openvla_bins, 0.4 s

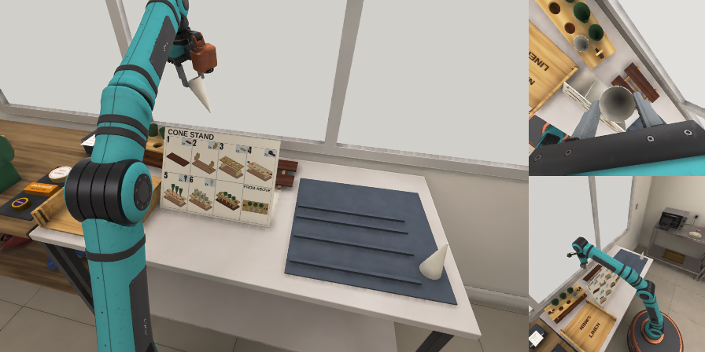R -234 -319 908, 10 67 73, 67 -59 45, 55. Camera 700, 1 -79 -61

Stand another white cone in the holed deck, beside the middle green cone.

65 133 174 139 120 162 119
